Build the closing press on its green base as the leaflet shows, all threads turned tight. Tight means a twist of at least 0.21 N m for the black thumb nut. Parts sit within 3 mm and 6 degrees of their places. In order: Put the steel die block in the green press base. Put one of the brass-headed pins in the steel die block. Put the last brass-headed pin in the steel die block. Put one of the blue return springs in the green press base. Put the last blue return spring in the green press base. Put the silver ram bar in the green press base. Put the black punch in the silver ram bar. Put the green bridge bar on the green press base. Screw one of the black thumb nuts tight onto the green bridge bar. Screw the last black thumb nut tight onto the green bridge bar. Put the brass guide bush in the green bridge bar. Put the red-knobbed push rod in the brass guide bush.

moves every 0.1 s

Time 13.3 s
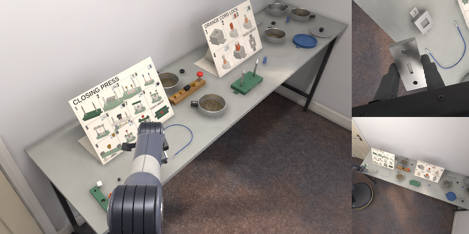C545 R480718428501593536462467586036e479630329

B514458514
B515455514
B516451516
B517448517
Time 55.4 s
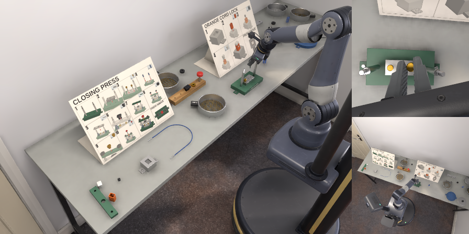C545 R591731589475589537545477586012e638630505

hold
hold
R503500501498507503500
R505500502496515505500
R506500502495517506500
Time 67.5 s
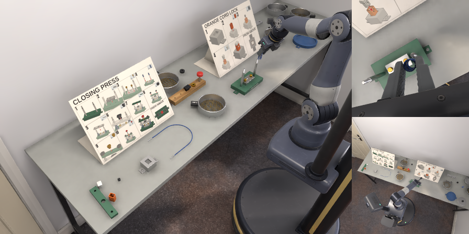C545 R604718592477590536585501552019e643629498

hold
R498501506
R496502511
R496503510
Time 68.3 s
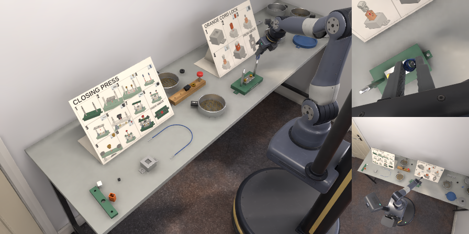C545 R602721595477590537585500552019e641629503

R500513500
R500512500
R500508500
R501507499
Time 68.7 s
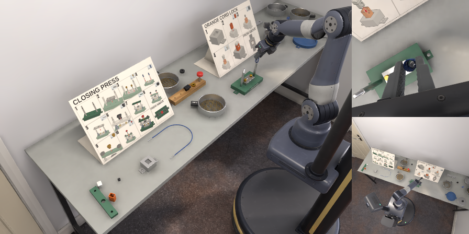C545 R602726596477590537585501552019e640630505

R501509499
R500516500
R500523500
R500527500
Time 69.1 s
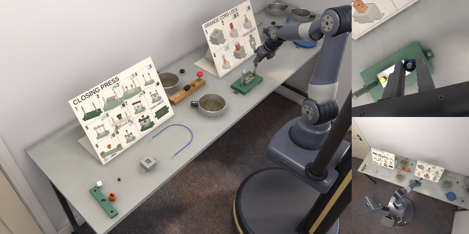C545 R602734595477590537585500552019e639631509

R500527500
R500526500
R500525500
R500520500
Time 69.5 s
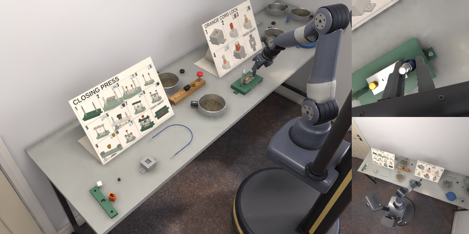C545 R602746595477590537586501552019e636633516

R500513499
R500506499
hold
R500500500
hold
R500500500500500500510
R500500500500500500508
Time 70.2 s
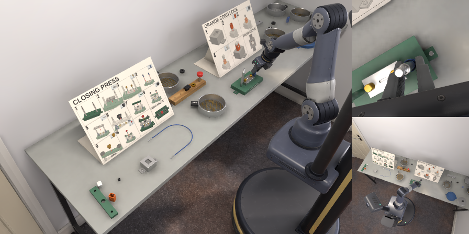C545 R602748595477590537586500552019e635634519

hold
hold
hold
hold
R500498500
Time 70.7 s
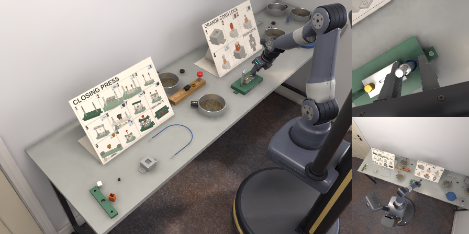C545 R602748595477590537586500552027e635634519

R500491500
R500482501
R498475509
R496471519500500500518
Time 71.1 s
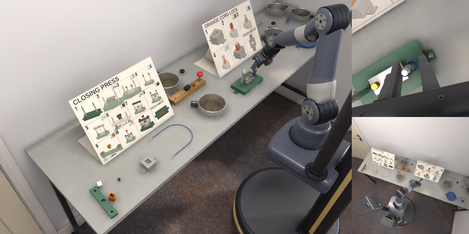C545 R601741597477590537585500552027e636633515

R499475530502501499500
R505480538505502499500
R513486541507503498500
R520489542508503497500
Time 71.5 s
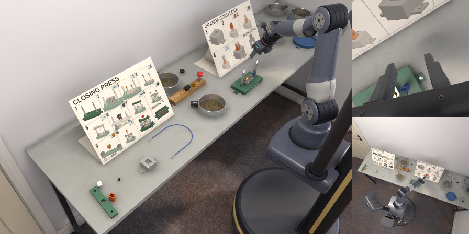C545 R604732612480588543587496550045e636634520

R522491540509504497500
R522492536509504498500
R518493527508503498500
R513495519506502499500
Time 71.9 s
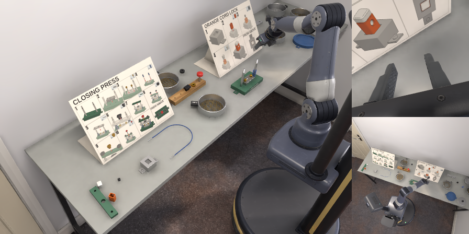C545 R613729628486583554589487544045e637636525

R507497510
hold
hold
hold
hold
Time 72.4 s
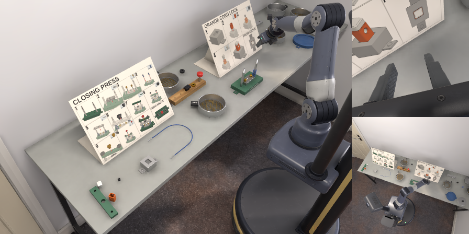C545 R615728630486582556589485543045e638636526

hold
R500500499
hold
R500499499
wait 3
B501496500
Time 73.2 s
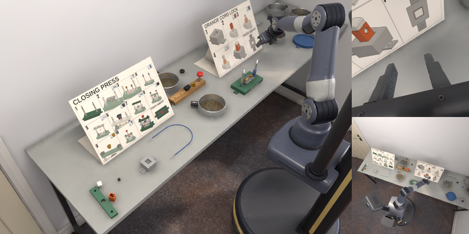C545 R615728630486582556589485543045e638636526

B503488500
B505479500
B507471500
B509464500
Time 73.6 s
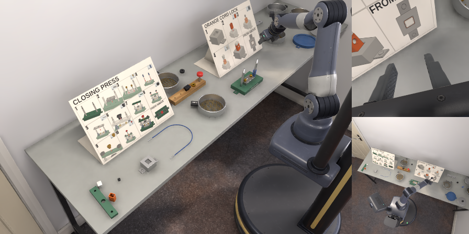C545 R620728639487582556589485543045e642636534

B511457500
B512451500
B514445500
B515441500
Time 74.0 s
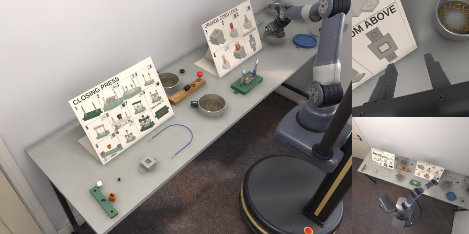C545 R632728659487582556589485543045e653636552

B516436500
B516435500
B517432500
B517432499
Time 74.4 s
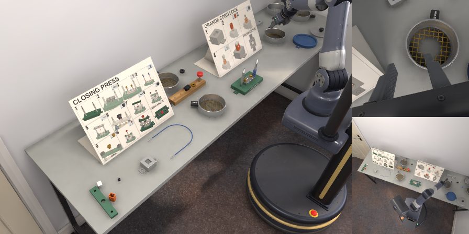C545 R647728685487582556589485543045e668636578

B517433499
B516436500
B515438500
B514442500
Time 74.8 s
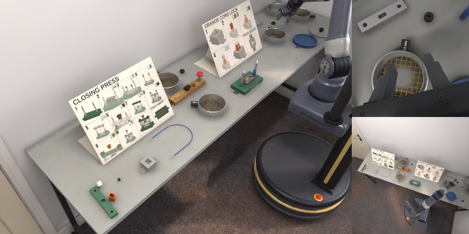C545 R662728710487582556589485543045e683636603

B514445500
B512451500
B510459500
B509466500
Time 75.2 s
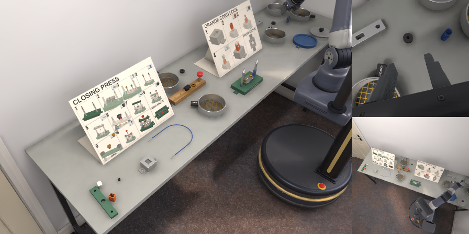C545 R673728728486582556589486543045e695636622

B507473500
B505481500
B502490500
hold
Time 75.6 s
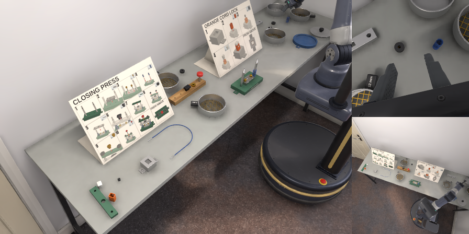C545 R677728734486582556589486543045e699636630

hold
hold
hold
R505503508498499501500
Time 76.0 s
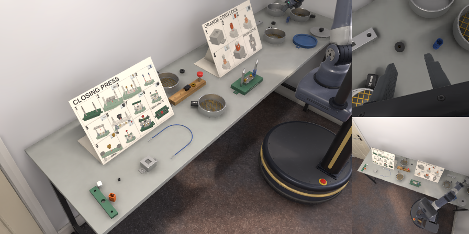C545 R677728734486582556589486543045e699636630

R510507517495499502500
R516513528493499502500
R519517534491498503500
R519522535491497504500
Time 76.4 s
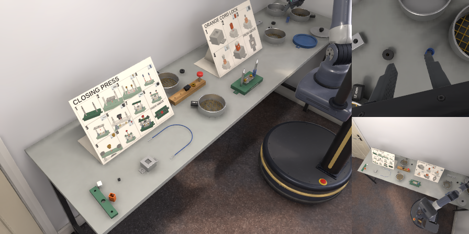C545 R684735747481587545588495547045e701643643

R518525532492498504500
R512524521495499502500
R506519510498499501500
R501511502
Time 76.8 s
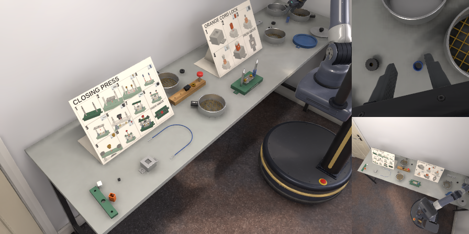C545 R688745755477589539587501549045e704653656

R501505500500500500500
R500501499
hold
hold
R504504498
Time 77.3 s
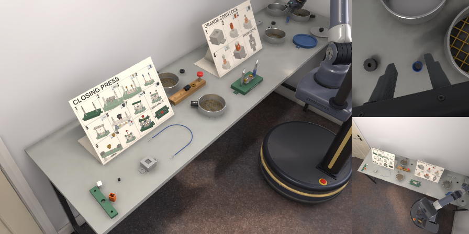C545 R688745755478590538587501549045e704654656

R507509497
R506513497
R503514498
R501514498
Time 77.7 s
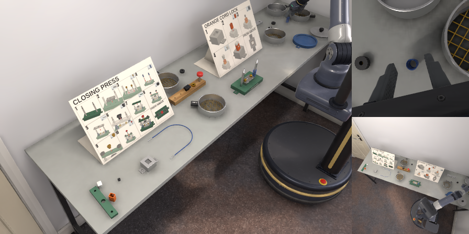C545 R690751754478590539587501549045e705655658

R500512499
R500507499
hold
hold
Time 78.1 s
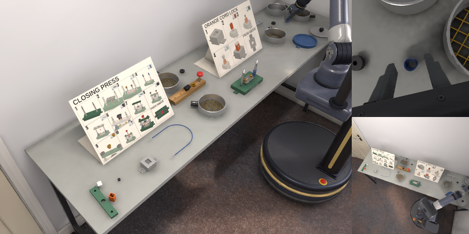C545 R690754754478589539587501549045e705656659

hold
R500499499500500500496
hold
R500499499500500500496
hold
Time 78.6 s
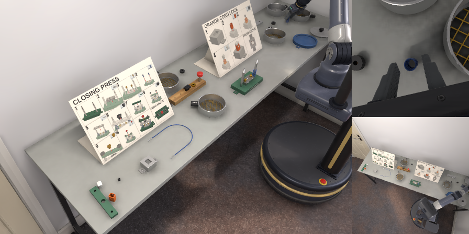C545 R690754754478590538587501549037e705656659

R501499500500500500496
hold
R500500499500500500496
hold
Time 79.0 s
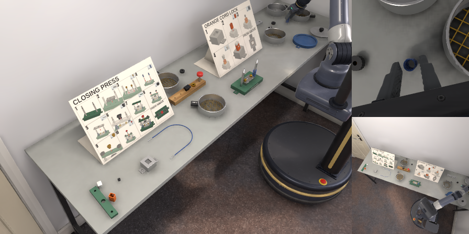C545 R691754754478590538587501549029e705656659

R500499499501500500496
hold
R500499499500500500496
hold
